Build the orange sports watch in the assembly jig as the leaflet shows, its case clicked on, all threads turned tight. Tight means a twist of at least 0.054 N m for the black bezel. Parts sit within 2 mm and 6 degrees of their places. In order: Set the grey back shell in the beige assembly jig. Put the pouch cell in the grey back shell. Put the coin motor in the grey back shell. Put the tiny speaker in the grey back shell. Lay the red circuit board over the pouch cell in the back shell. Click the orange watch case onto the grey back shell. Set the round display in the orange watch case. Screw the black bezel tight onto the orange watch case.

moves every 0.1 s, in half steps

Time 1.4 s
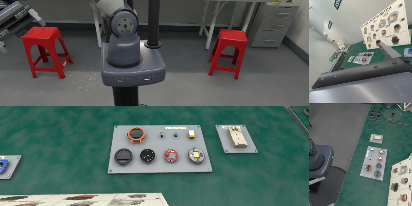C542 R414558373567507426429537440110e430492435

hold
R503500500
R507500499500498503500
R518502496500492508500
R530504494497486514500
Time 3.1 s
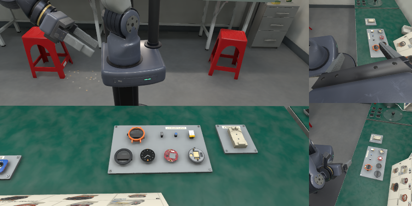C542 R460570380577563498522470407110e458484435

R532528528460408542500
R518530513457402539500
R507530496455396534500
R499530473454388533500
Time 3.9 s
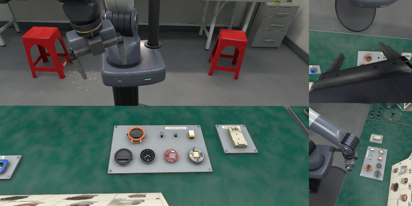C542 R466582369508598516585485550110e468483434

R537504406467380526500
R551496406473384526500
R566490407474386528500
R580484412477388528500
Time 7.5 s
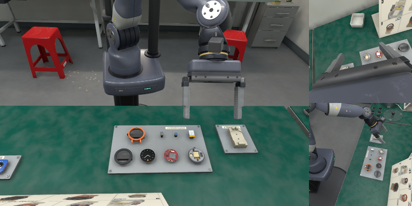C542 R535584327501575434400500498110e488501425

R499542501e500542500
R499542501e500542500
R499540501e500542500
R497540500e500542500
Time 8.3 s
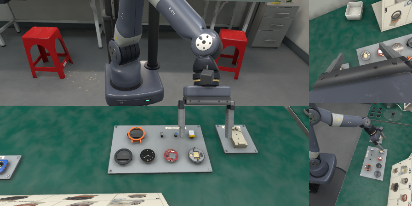C542 R535602327501575434400500498110e488519425

R499540501e500542500
R499538501e500542500
R499536501e499542501
R499528501e496540504
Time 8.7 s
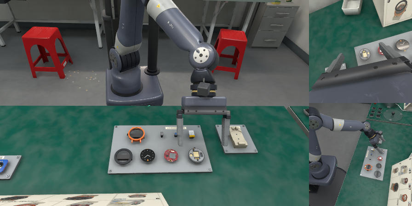C542 R535611327501575434400500498110e488528425

R497518500e497528503
hold
hold
hold
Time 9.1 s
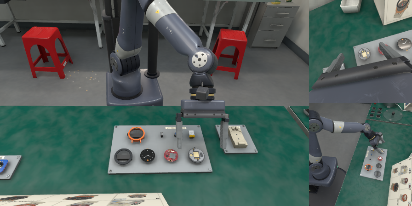C542 R535613327501575434400500498110e487532426

hold
hold
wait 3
R497506500500500500460
R494512500500500500460
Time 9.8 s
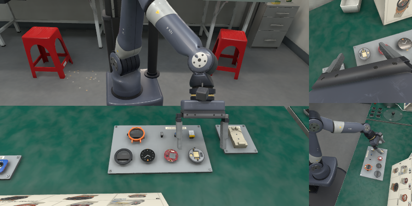C542 R535613327501575434400500498110e487532426

R493516498501500499460
R493518498501500499461
R494522500
R497522500500498500500
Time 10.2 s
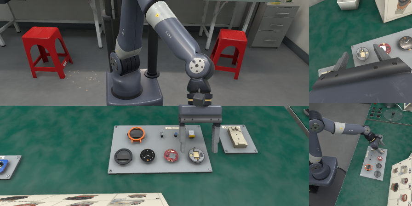C542 R534618326502575434400500498074e488532424

R499520501
R499520501
R499516501
R499510501
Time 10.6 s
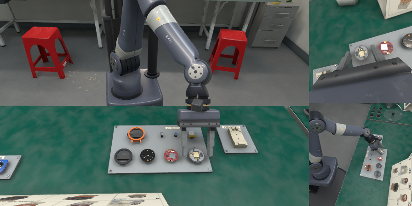C542 R533622326502575434400500497062e489533423

R499504501
hold
hold
R499500499500500500480
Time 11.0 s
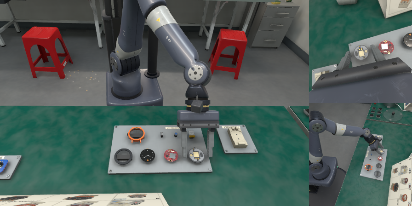C542 R533623326502575434400500497062e489533422

hold
hold
R499498501
hold
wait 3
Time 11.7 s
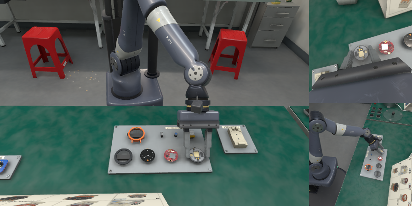C542 R533623326502575434400500497047e489533422

R499490501
R499482501
R503470503
R511464506
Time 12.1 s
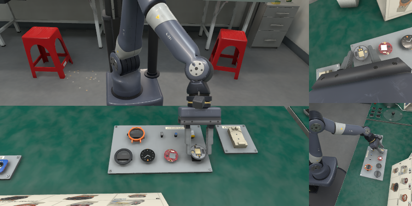C542 R534618327502575434400500497047e488532424

R528466515
R549474525
R571484534
R585492540
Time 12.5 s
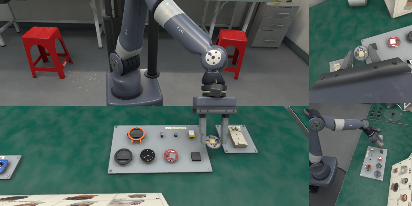C542 R547614333502575434400500497047e491532426

R587498541
R580500540
R569504534
R559508529
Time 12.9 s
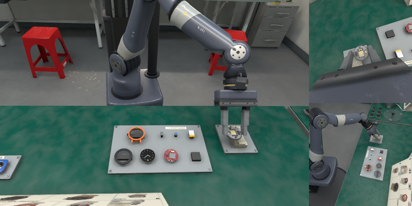C542 R564614341502575434400500497047e499535426

R542512521
R528516515
R513516507
R503514503
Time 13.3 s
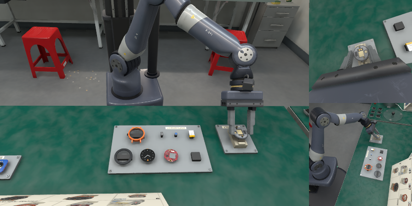C542 R569618343502575434400500497047e504537425

hold
hold
hold
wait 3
R499504501
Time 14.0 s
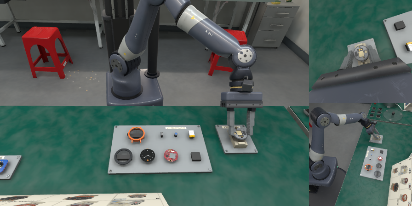C542 R569618343502575434400500497047e505537425

R499510501
R497512503
R499510501
hold
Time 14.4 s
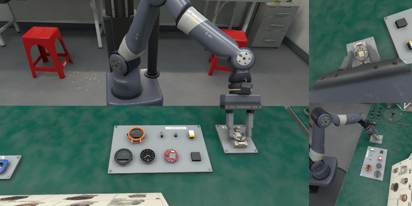C542 R569621343502575434400500497047e505538424

R497502500
R497502500
hold
R497502500
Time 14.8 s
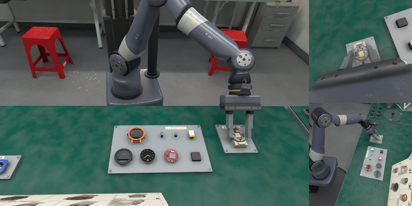C542 R569621343502575434400500497047e506538424

R499502501
hold
hold
R497500500500500500510
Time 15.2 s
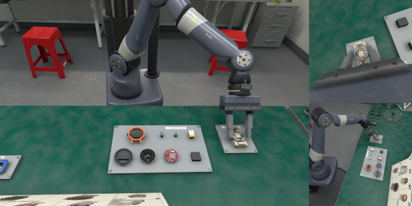C542 R569622343502575434400500497048e506538424

hold
R497498500
hold
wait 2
R499490501
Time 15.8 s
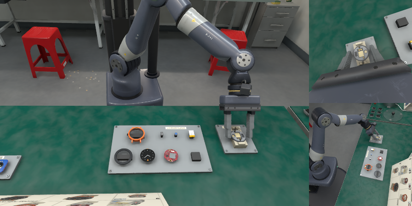C542 R569622343502575434400500497057e506538424

R499480501
R496466501
R489458500500500500473
R470458501501500499500
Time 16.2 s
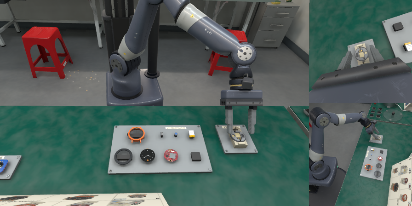C542 R568616343502575434400500497056e503536426

R450466503503500500500
R426474504503500500500
R409486507503502500500
R407496507503502500500
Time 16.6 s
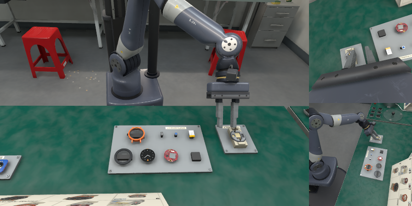C542 R554610344502577436400500497030e492531431

R412502507503500500500
R422504506503500500500
R435508504
R453514503501500501500
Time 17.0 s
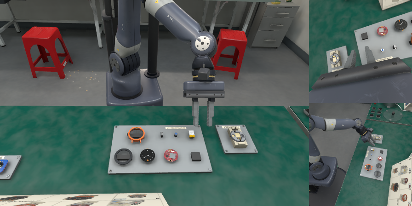C542 R537611345502578437400501497030e482529436

R466518502501500501500
R482516501
R493512501
R499506501
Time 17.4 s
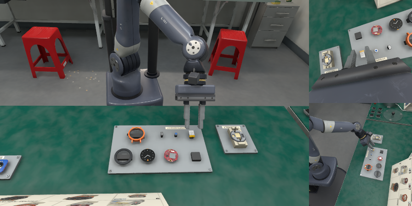C542 R533615346502578437400500497030e481528437

R500502500
hold
hold
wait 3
R497508500
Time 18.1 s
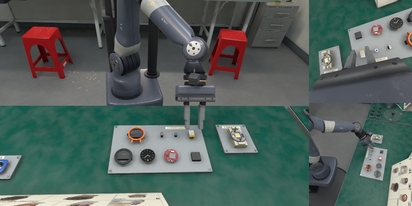C542 R533615346502578437400500497030e481528436

R497516500
R499522501500498500500
R499526501
R499520501
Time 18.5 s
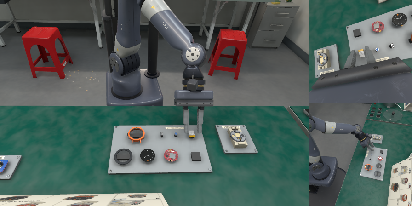C542 R533620346502578437400500496030e482529435

R499512501
R499506501
hold
hold
R499498499500500500482
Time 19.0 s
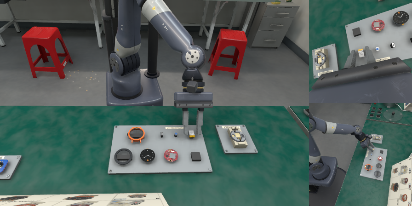C542 R533622346502578437400500496030e483529434

hold
R499500501
R499500501
hold
hold
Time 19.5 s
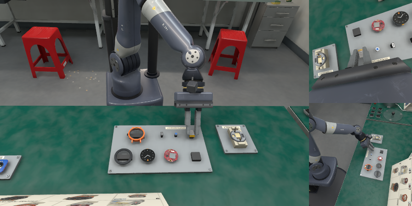C542 R533621346502578437400500496016e483529434

R499500501501500499495
hold
hold
hold
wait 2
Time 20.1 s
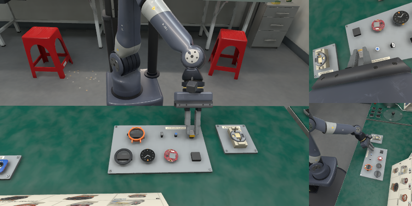C542 R533621346503578438400500496016e483529434

R499490499
R500480500
R511466500
R528460498
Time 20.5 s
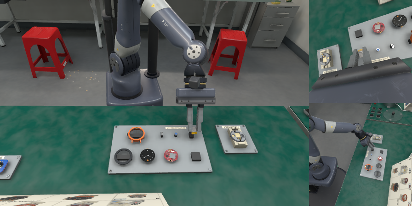C542 R535616346503578438400500496016e482529435

R554464495
R578476494
R593488493
R599496493
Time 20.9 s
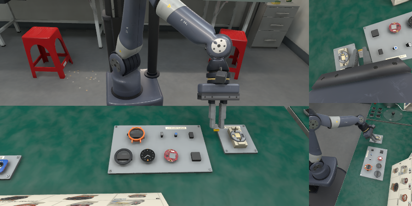C542 R552612344502579438400500497016e490531431

R589504495499502499500
R574508496
R555512497
R540516498
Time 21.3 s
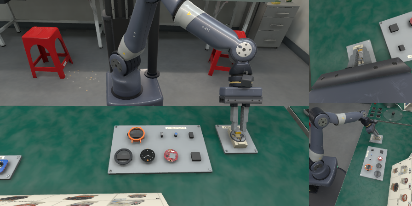C542 R567615344502578438400500497016e501536426

R520518498
R506514500
hold
hold
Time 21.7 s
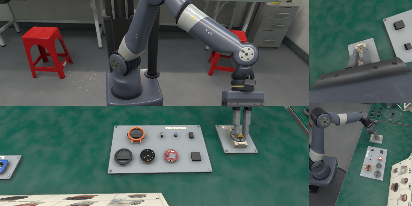C542 R569617343502578438400500497016e504537424

hold
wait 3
R499504499
R499508499
R499508499
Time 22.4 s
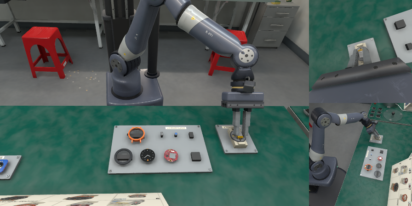C542 R569618343502578438400500497016e505538424

R497506500
R497504500
R499502501
R499502501
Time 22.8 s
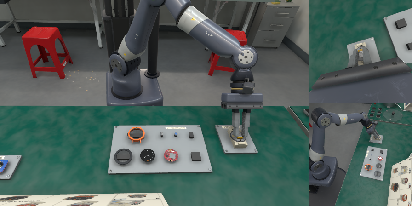C542 R569619343502578438400500497016e505538424

hold
hold
R497502500
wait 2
R499502501500500500510
R499500501
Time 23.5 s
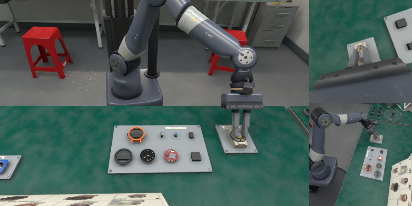C542 R569620343502578437400500497021e505538424

hold
hold
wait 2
R497490500
R497480500
